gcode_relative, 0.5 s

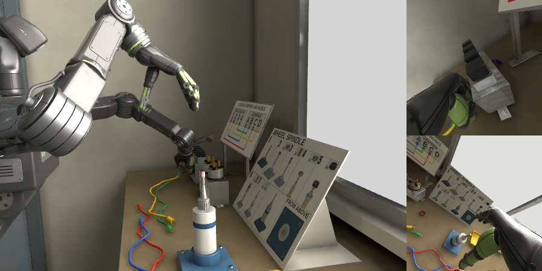R 427 -264 369, 0 0 -100, 100 0 0, 96, tips 15 -12 123, 21 106 124, 4 106 125, -13 107 122, -28 104 102. L 571 355 36, 14 12 -98, 6 -99 -11, 0, tips 11 -36 105, 18 -56 108, 7 -45 63, -10 -43 56, -22 -42 51. Base. Camera 352 -1050 418, 19 97 -15, 98 -20 -3

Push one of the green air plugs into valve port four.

T1 G91 G1 X2.9 Y0.6 Z-0.9
T2 G91 G1 X-9.4 Y0.1 Z-1.2 A0.1 B0.4 C-0.1 S0.0
M100 (base) 0.4 0.0 -0.1
